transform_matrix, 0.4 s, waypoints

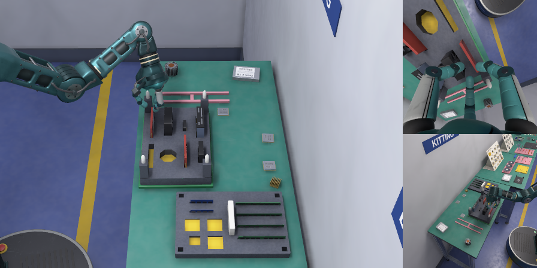R 555 109 148, -5 2 -100, -30 95 3, 27, tips 0 -21 153, 19 11 152, -19 11 153. Base. Camera 358 -1208 1351, 19 68 -71, 97 -25 1
matrix: -0.952 -0.302 -0.047 0.555 -0.303 0.953 0.017 0.109 0.040 0.030 -0.999 0.148; gripper: 0.027; thumb: 0.000 -0.021 0.153; index: 0.019 0.011 0.152; middle: -0.019 0.011 0.153
base: 0.000 0.000 0.000

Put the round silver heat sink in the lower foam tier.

matrix: -0.952 -0.301 -0.047 0.554 -0.302 0.953 0.017 0.109 0.040 0.031 -0.999 0.148; middle: -0.018 0.011 0.153
base: 0.017 0.000 0.030
